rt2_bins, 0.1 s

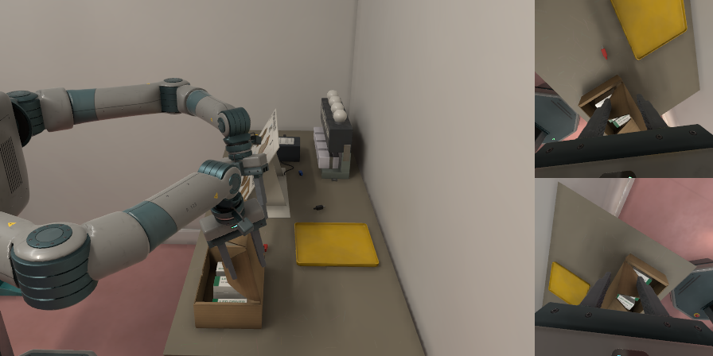R 706 -92 179, 18 23 -96, -91 -34 -25, 60. L 704 135 180, 18 -23 -96, 91 -33 25, 60. Base. Camera 776 -962 817, -2 90 -43, 100 3 0

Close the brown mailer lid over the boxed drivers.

0 122 127 123 127 119 127 143 122 128 123 128 119 127 143 128 128 128
